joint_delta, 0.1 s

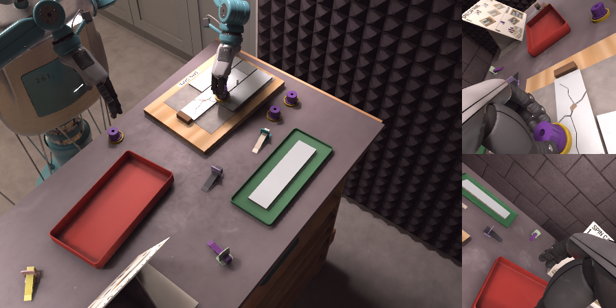R joints 129 18 -79 96 -99 98 -103, 508 -27 250, 0 0 -100, 100 0 0, 96, tips 15 -12 123, 21 106 124, 4 106 125. L joints 128 63 -118 90 125 -57 -43, 547 319 67, -1 1 -100, -53 85 1, 20, tips 15 -29 124, 25 -64 125, 6 -64 124. Torso joints 224. Base. Camera 1371 -375 1130, -47 40 -79, 69 73 -3

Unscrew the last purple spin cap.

R496500497500497497500500 L572528425611313603844485t502479493i498511496m500509497 T502 B500500500
